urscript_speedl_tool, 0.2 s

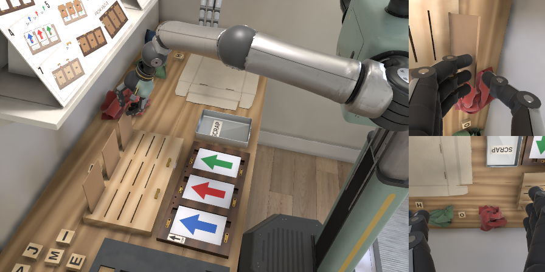R 67 556 1197, 0 100 0, -15 0 -99, 126, tips 0 -75 145, 23 74 147, 0 74 147, -23 74 147. L -195 786 970, -41 91 8, -89 -42 18, 13, tips 0 16 145, 23 -15 147, 0 -15 147, -23 -14 146. Base. Camera 963, 5 68 73, 100 -8 0

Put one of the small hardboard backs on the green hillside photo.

speedl(in_tool([0.000, 0.000, 0.000, 0.00, 0.00, 0.00]), a=5) # right
rq_move(0) # right
set_thumb([0.000, 0.000, 0.000]) # right
set_index([0.000, 0.000, 0.000]) # right
set_middle([0.000, 0.000, 0.000]) # right
set_ring([0.000, 0.000, 0.000]) # right
speedl(in_tool([-0.003, -0.022, 0.061, 0.00, 0.00, 0.00]), a=5) # left
rq_move(229) # left
set_thumb([0.000, 0.000, 0.000]) # left
set_index([0.000, 0.000, 0.000]) # left
set_middle([0.000, 0.000, 0.000]) # left
set_ring([0.000, 0.000, 0.000]) # left
set_base([0.000, 0.000, 0.00])
